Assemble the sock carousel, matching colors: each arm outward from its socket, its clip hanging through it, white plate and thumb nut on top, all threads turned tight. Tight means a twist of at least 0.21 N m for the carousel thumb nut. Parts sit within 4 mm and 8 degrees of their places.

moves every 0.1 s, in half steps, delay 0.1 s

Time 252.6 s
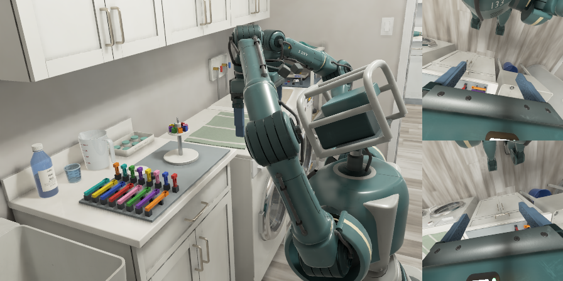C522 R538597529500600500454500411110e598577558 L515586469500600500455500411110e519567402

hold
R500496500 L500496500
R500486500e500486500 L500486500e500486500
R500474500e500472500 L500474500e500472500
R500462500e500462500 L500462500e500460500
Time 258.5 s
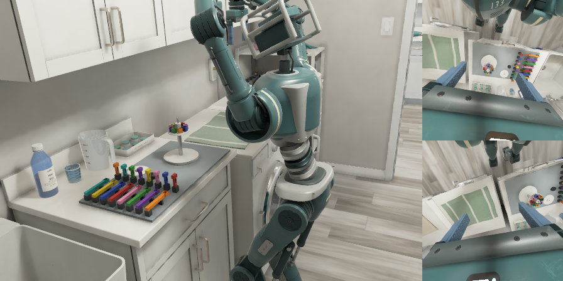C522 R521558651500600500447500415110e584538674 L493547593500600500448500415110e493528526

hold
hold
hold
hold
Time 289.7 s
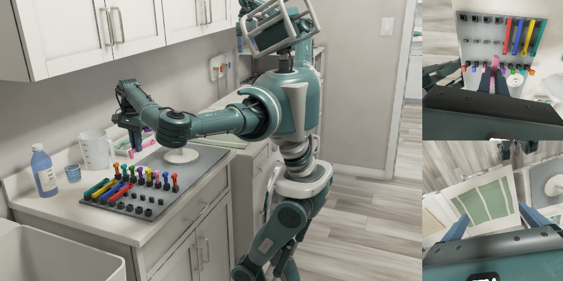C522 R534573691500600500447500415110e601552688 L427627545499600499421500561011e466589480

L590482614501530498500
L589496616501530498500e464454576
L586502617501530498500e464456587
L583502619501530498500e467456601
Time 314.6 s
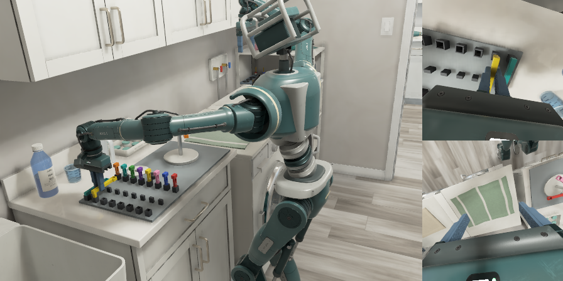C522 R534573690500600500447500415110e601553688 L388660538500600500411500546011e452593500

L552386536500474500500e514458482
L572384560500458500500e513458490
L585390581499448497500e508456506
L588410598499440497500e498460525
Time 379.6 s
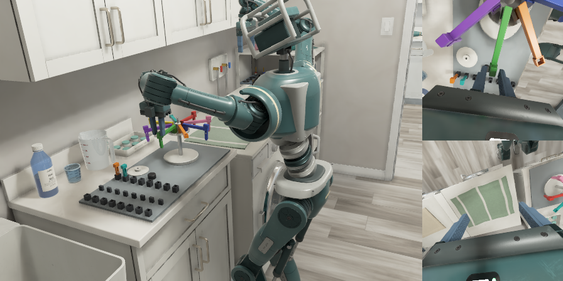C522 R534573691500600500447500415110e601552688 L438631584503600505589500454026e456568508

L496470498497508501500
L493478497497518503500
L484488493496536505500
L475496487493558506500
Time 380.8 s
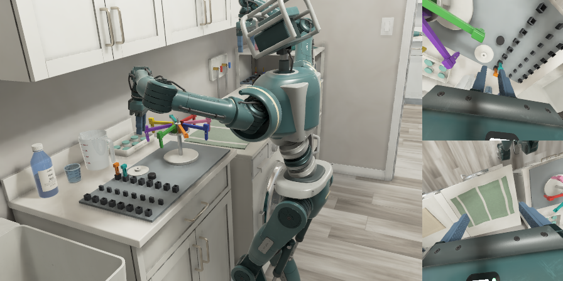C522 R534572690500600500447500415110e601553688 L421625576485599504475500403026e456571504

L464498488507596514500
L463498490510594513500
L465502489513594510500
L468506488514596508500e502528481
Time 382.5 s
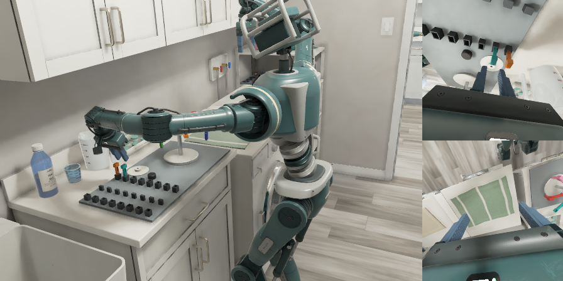C522 R534573691500600500447500415110e601553688 L404649569519590538411500545026e452593500

L500500500
hold
L502504501500502500500
L501510503
L501524503
L500534500
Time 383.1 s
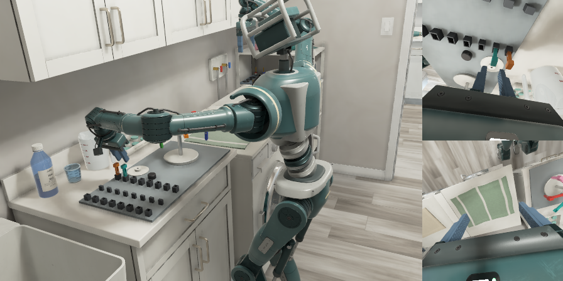C522 R534573690500600500447500415110e601553688 L404650569520590538411500546026e452593501

L500530500e499504502
L500520500500500500474
L499508502
hold
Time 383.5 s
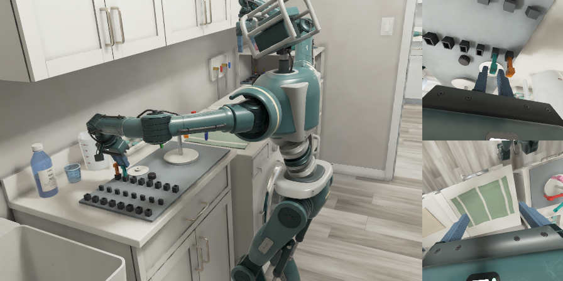C522 R534573690500600500447500415110e601552688 L404656569520590538411500546017e451594501

hold
hold
L500488500
L500470500
L504436502
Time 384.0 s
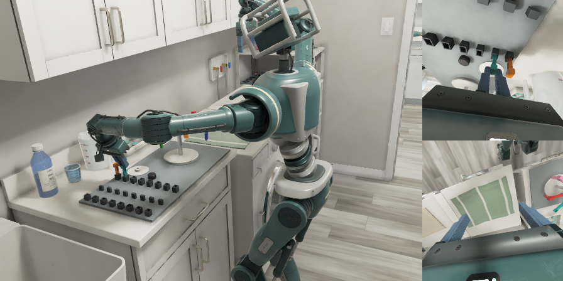C522 R534573690500600500447500415110e601553688 L404655569520590538411500546013e451594501

L510404507498498499500
L530382522498492499500e510456491
L552378540498484499500e513450490
L577380564500476500500e514448493
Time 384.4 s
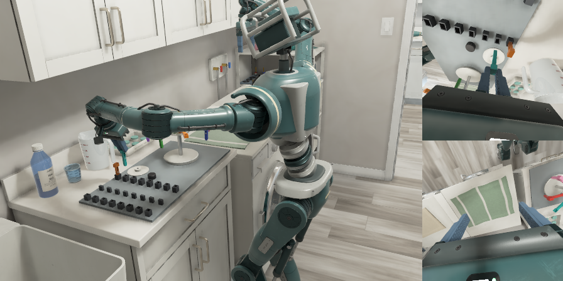C522 R534572690500600500447500415110e601552688 L407637571519591538410500544013e453588500

L589388585500470500500
L592418599498468499500
L586450608498466499500
L575480614498464499500e492454562
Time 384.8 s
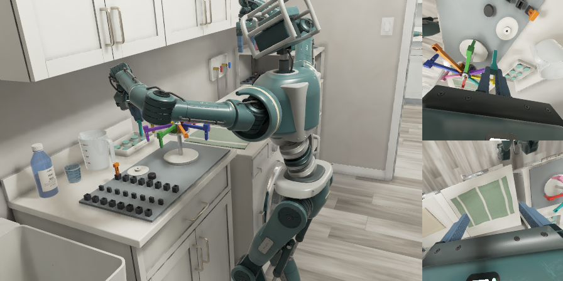C522 R534572690500600500447500415110e601552688 L424614588510591540403500525013e454578501

L564494618498464499500e494450578
L555500624498464499500e496452599
L546502629499464497500e501456612
L534500633501466498500e509462624
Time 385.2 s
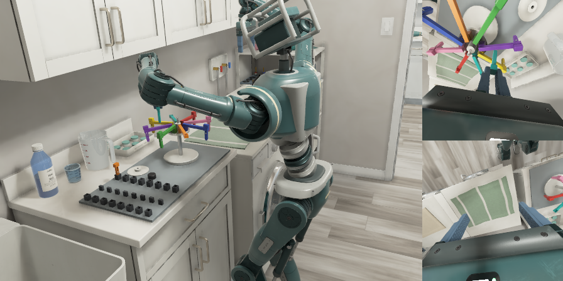C522 R534573690500600500447500415110e601553688 L437612613499592540400500499013e453568518

L524500630500466500500e517470630
L514500613500470500500e521482616
L507500588500478500500e521492592
L500504555500486500500
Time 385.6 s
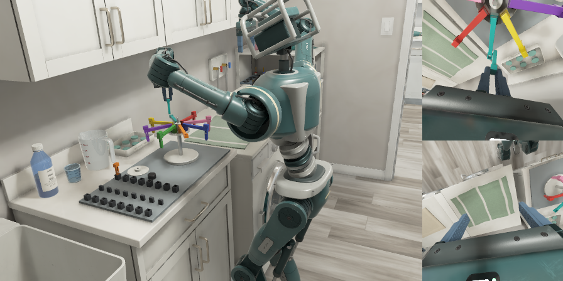C522 R534573691500600500447500415110e601552688 L443612640491592538403500476013e456561544

L498508525
L497510507
L497512501
L498510499
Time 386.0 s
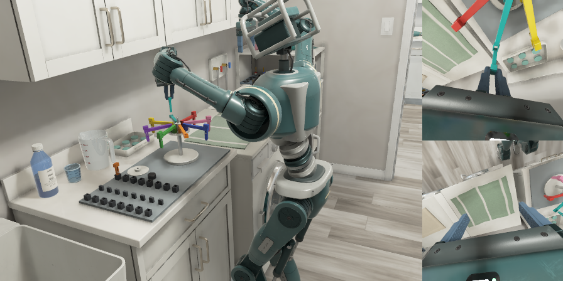C522 R534573690500600500447500415110e601552688 L443613648488592537405500470013e457562552

hold
hold
L500500500
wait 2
L499502502500498500500
hold
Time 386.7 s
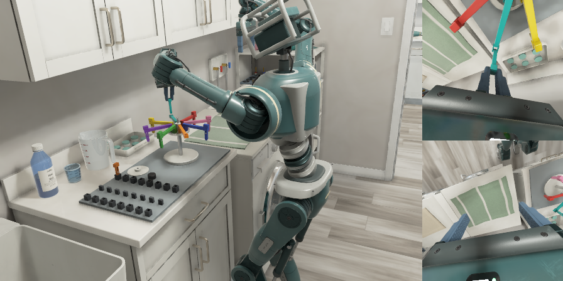C522 R534573691500600500447500415110e601553688 L443614648488592537405500470013e457562552

L499508502
L499514502
L500522500
L500522500
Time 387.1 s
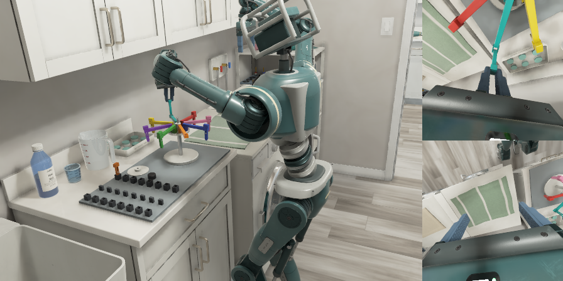C522 R534573690500600500447500415110e601553688 L443616648488592537405500469013e457563553

L501516498
L501508498
L500504500
hold
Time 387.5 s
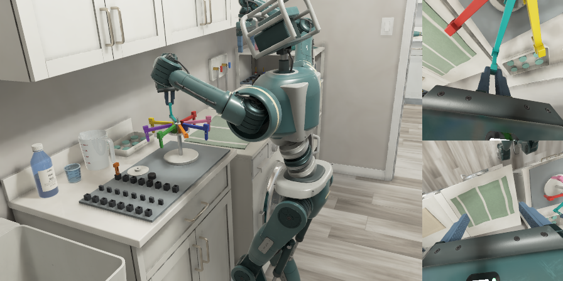C522 R534573690500600500447500415110e601553688 L443619648488592537405500469013e456564552

hold
hold
hold
L500504500
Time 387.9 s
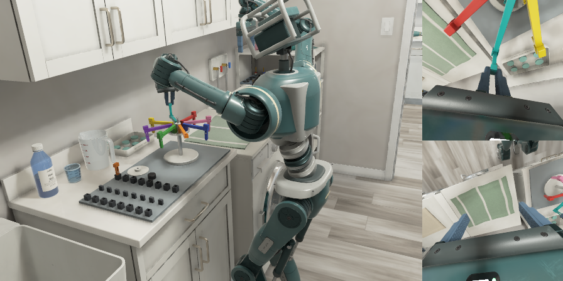C522 R534573690500600500447500415110e601553688 L443620648488592537405500469013e456564553

L500512500
L501526498
L501536498e496506498
L499540497
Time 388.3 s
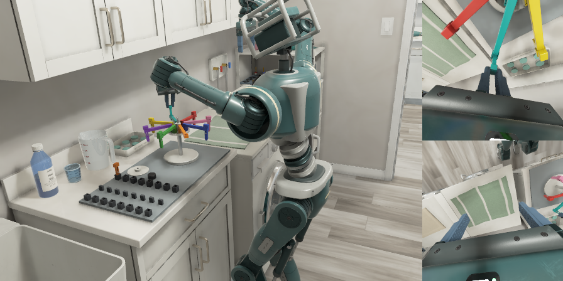C522 R534573690500600500447500415110e601553688 L443623648488592537405500469013e455565552

L501536498
L500524500
L500512500502500501513
L500504500
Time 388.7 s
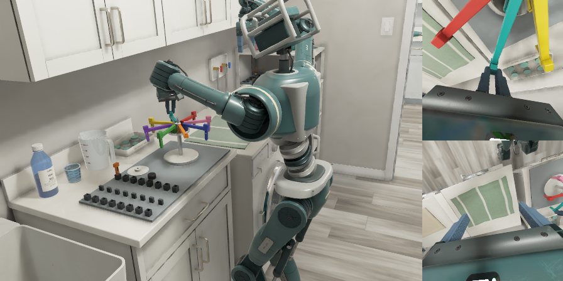C522 R534573690500600500447500415110e601552688 L443630647488592537405500469013e454567553

hold
hold
L500498500
L500486500
L498472499
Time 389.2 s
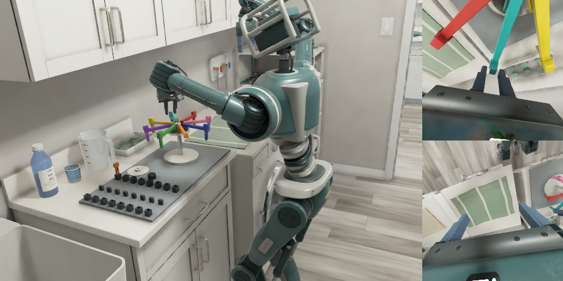C522 R534573690500600500447500415110e601552688 L443630647487592538405500469026e454567552

L493470490498502499500
L488478477496506498500
L478488451493514497500e491500461
L467496422488522497500e484506441
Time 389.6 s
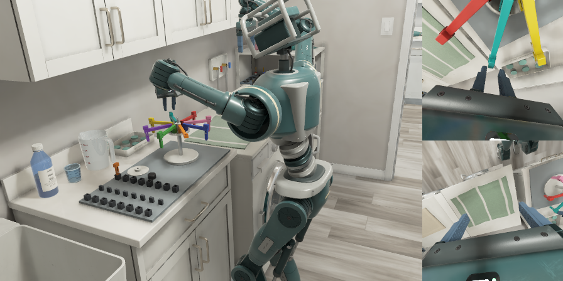C522 R534573691500600500447500415110e601552688 L442625645489592537404500471026e454566550

L460500391486528498500e482512418
L460502373483532499500e485514406
L462502363483536499500e492514405
L461502360481536498500e497516407
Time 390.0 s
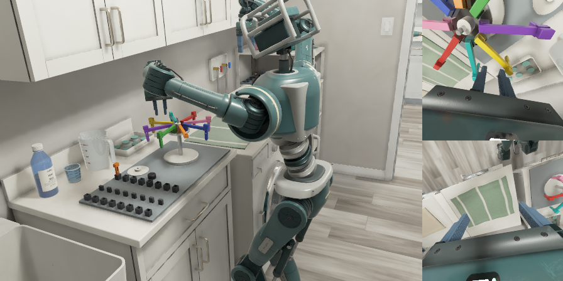C522 R534573690500600500447500415110e601552688 L434624624496596529401499490026e451568534

L455504363480536500500e501518418
L445510371481536503500e505518430
L428530381481536505500e503524449
L411552393481534505500e498528469
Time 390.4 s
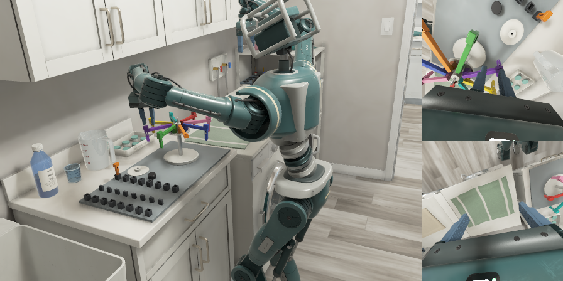C522 R534573690500600500447500415110e601553688 L425625596503599517401500516026e451572516

L396576413482532505500
L389588434484530506500
L404582460489522506500
L430562480493514506500
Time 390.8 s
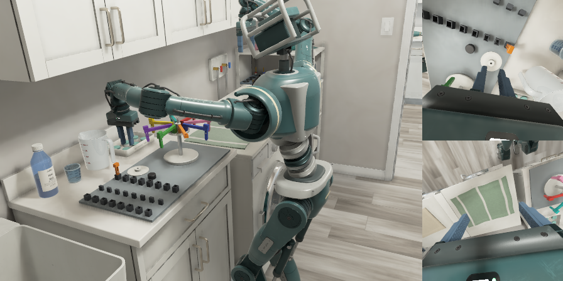C522 R534572690500600500447500415110e601553688 L405639576502600504408501539026e449580514

L461538494496508505500
L483520499
L495508502
L499504502
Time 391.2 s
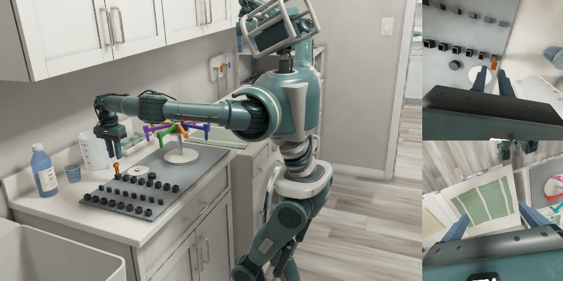C522 R534573690500600500447500415110e601553688 L396649573501600500411501545026e447585519

hold
hold
hold
L500504500
L499510502
